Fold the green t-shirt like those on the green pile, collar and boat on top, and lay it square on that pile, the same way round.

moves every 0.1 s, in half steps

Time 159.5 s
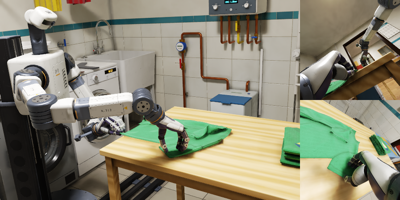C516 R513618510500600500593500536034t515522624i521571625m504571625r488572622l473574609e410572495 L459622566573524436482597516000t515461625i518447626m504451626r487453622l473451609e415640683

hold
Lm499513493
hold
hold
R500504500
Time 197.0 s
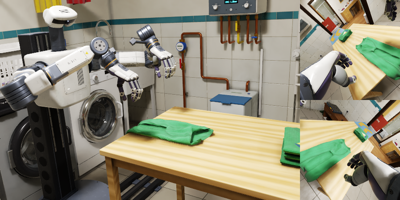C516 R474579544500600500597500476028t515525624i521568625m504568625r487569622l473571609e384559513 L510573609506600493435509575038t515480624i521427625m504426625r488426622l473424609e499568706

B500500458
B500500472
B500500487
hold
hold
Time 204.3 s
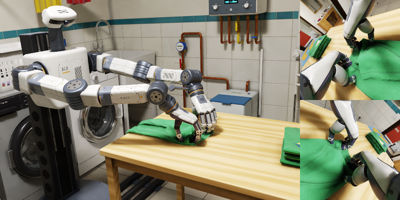C516 R529620532500600500600500504034t515522624i521572625m504572625r487572622l472574609e426573548 L545620555500600500465500594034t515478624i521429625m504429625r488427622l473426609e488574641

Rt500498500
hold
L501510499
R501510499t500497501
Lt502502500
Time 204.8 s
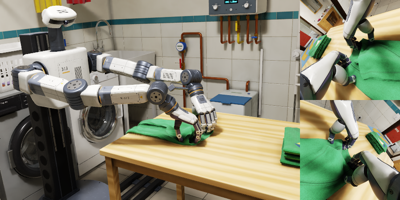C516 R529620532500600500600500504034t515522624i521572625m504572625r487572622l472574609e426573548 L545620555500600500465500594034t514478625i521429625m504429625r488427622l473426609e488574641

hold
Rt500497500
L501510499
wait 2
Rt500502501i500495500m500495500r500494500l500495500 Lt502497500i500504500m500504500r500505500l500505500
Rt500503500 Lt501496500
Rt500504500i500495500m500495500r500494499l500495500 Li500505500m500504500r500505500l500505500
Rt500505500i500495500m500495500r500494499l500495500 Lt501496500i500505500m500504500r500505500l500505500
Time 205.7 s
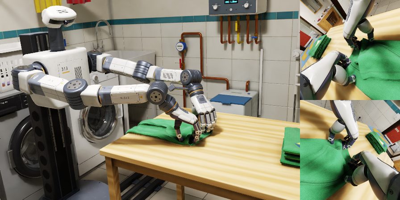C516 R529620532500600500600500504028t515524624i521567625m504567625r487567622l472569609e426573548 L545620555500600500465500594029t514476624i521432625m504432625r488432622l473431609e488574641

R501512499i500495500m500495500r500494500l500495500 Lt501495500i500505500m500504500r500505500l500505500
Rt500505500i500494500m500495500l500495500 L501512499i500505500m500504500r500505500l500505500
Rt501506500i500494500m500495500r500495500l500495500 Lt501500500i500505500m500504500r500505500l500505500
R503512497t501507500i500494500m500494500r500494500l500495500 Li500505500m500504500r500506500l500505500
Rt501507500i500494500m500494500r500494500l500494500 Li500506500m500504500r500506500l500505500
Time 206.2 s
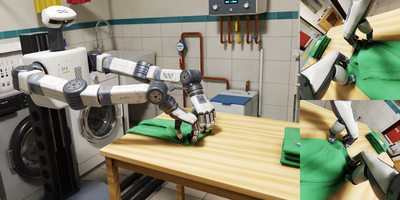C516 R529620532500600499600500504016t515527625i521558626m504559626r487558622l472561609e426573548 L545620555500600500466500594021t514475624i521440626m504439625r488440622l472439609e488575641

Rt500502500i500494500m500494500r500494500l500494500 Li500506500m500504500r500506500l500505500
R503512497t500501499i500493499m500494499r500494500l500494500 Li500506499m500504500r500506500l500505500
R503510497i500493499m500494500r500494500l501494500 Li500507499m500505500r500506499l500505500
Ri500494499m500494500r500494500l501494500 Li500506499m500505500r500506499l500505500
R503510497m500495500 Li499505500m500505500r500506500l500505500
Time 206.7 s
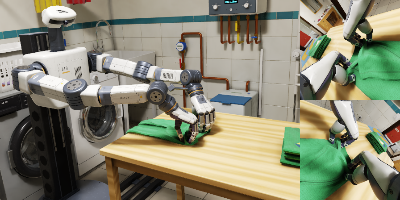C516 R529620532500600500600500504007t515528625i521550625m504551626r487550622l472553610e426573548 L545620555500600500466500594014t514475624i522447625m504445625r488448622l472446609e488575641

Rt501516497i499494498m500498498l500497500 Li499505499m500505500r500504500l500504500
Rt503529490i498488495m501495496 Lm500505500
R501512499t505538483i498483491m501492495 Li500503499m500505500
Ri499481490 Lt502484497i500505498m500502498
Lt503470491i499512495m500505496
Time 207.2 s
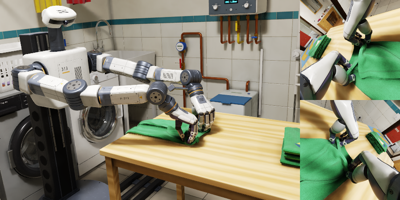C516 R529620532500600500600500504000t516537623i520549625m505547624r487547622l472549610e426574548 L545620555500600500466500594006t515473624i521454624m504452625r488453622l472451609e488575641

Rm500491495 Lt505461484i498517491m501508494
Rt504533484i498479489 Lt504465484i496518490m501509495
Rm500491495 Lt504465484m500510495
Ri497478489 Li497520490m498510496
Rm501490495 L504512499
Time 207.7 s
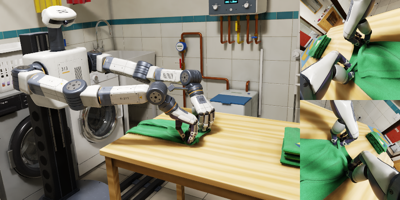C516 R529620532500600500600500504000t516538623i521550625m505547625r487547622l472549610e425574548 L545620555500600500465500594000t515466623i521451625m507452625r488453622l472451609e488575641

R504512499i497478489 Li497521489
Rt504533483 Lt505465483m500511494
Rt504534483
hold
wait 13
R503506497501502499500 L504508499500498500500
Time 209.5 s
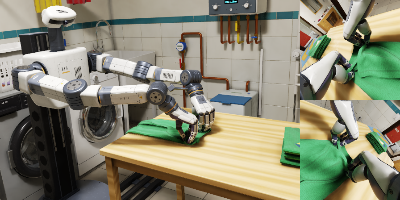C516 R529620532500600500600500504000t516538624i521549625m503546625r487547622l472549610e426574548 L545620555500600500465500594000t515466623i521452625m504452625r488453622l472451609e488575641

R504500496502502496500 L504502499497498500500
R505492493502502493500 L506492500493498498500
R506482492502502490500 L506482500489498497500
R510474491501504486500 L507476499486496494500
R512474489501506480500 L510474496482494492500
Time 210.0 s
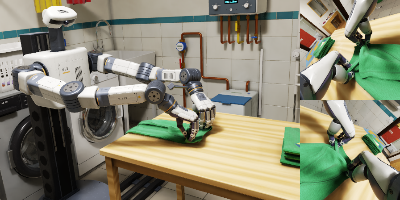C516 R531616531509600500600491502000t516538624i521550625m503546625r487547622l472549610e423574544 L546616554503600492463508593000t515466623i521452625m504452625r488453622l472451609e491578647

R515480487501506477500 L516478494478494491500
R515486487500506476500 L520484492478494491500
R519488485500506476500 L520488490478494491500
R518490484500506476500 L522490488478494491500
R521494484500506476500 L523494487478494491500
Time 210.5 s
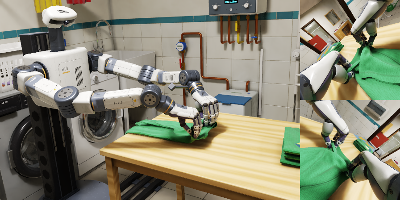C516 R536612527529596500596471497000t516538624i521550625m503546625r487547622l472549610e419578540 L552612551512596474460529587000t515466623i521451625m504452625r488453622l472451609e493583653

R522496483498506474500 L526494487478492491500t505465484
R522498483500506476500 L526496487479492489500
R523498481500508476500 L525500486479492489500
R523496484498506480500 L523500484481494491500
R519500485498506483500 L520500487483496491500
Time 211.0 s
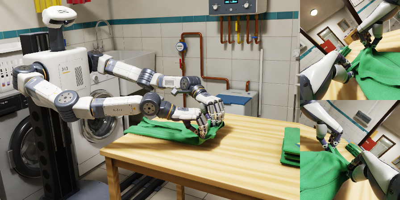C516 R542611523547588496588453492000t516539624i521550626m503546625r487547622l472549610e418583540 L558611547522588459458547578000t515465624i521450625m504452626r488453622l472451609e492587653

R513502491499504487500 L516500494489496494500
R509502495500502492500 L509500495493498495500
R506500497499500496500
R501500499 L501500499
hold
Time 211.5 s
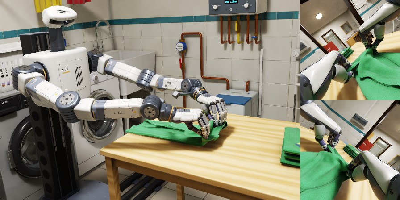C516 R544611521551586495585449491000t516539623i521550626m503546625r487547622l472549610e419584542 L560611546525586455459551575000t515465624i521450625m504452626r488453622l472451609e491588652

hold
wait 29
R497494503 L497494503
R491486505 L491488505
R484478509500500497500 L484478509497500500500
R478470515e469496466 L480470513
